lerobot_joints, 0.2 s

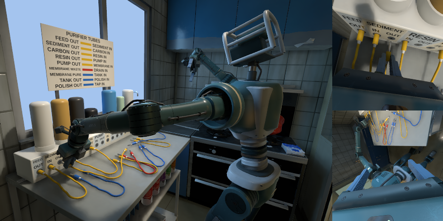R joints 104 25 -58 64 -48 107 -145, 451 -70 437, -32 65 -69, 35 -60 -72, 110. L joints 73 90 -90 77 86 -45 14, 437 669 47, 45 20 -87, 41 -91 0, 12. Torso joints 459. Base. Camera -293 778 431, 74 -64 -22, -65 -76 4
{"right_j1.pos": 103.8, "right_j2.pos": 24.7, "right_j3.pos": -58.1, "right_j4.pos": 63.8, "right_j5.pos": -48.1, "right_j6.pos": 107.1, "right_j7.pos": -144.5, "right_grip.pos": 100, "left_j1.pos": 73.3, "left_j2.pos": 90.4, "left_j3.pos": -89.6, "left_j4.pos": 77.3, "left_j5.pos": 86.3, "left_j6.pos": -45.2, "left_j7.pos": 14.5, "left_grip.pos": 11, "t1.pos": 459.1, "forward.pos": 0.0, "left.pos": 0.0, "turn_left.pos": 0.0}

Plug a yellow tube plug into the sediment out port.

{"right_j1.pos": 103.8, "right_j2.pos": 24.7, "right_j3.pos": -58.1, "right_j4.pos": 63.8, "right_j5.pos": -48.1, "right_j6.pos": 107.1, "right_j7.pos": -144.5, "right_grip.pos": 100, "left_j1.pos": 73.6, "left_j2.pos": 87.1, "left_j3.pos": -88.8, "left_j4.pos": 72.2, "left_j5.pos": 87.9, "left_j6.pos": -46.1, "left_j7.pos": 11.8, "left_grip.pos": 0, "t1.pos": 459.1, "forward.pos": 0.0, "left.pos": 0.0, "turn_left.pos": 0.0}
